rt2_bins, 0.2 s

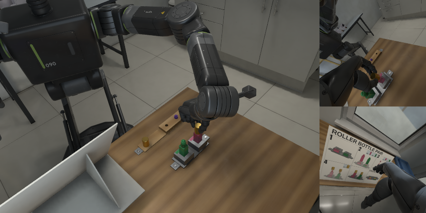R 453 -138 283, 0 0 -100, 100 0 0, 96, tips 15 -12 123, 21 106 124, 4 106 125, -13 107 122, -28 104 102. L 523 350 98, 0 0 -100, 100 1 0, 13, tips 15 -32 124, 24 -60 125, 6 -61 125, -10 -43 56, -22 -42 51. Base. Camera 944 115 641, -70 20 -69, 35 93 -9

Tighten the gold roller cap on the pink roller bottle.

0 128 128 128 128 128 128 0 128 128 128 128 128 128 128 128 128 128 128 128 128 128 128 128 128 128 128 128 137 255 127 141 133 130 121 130 128 123 130 128 128 128 128 128 128 128 128 128
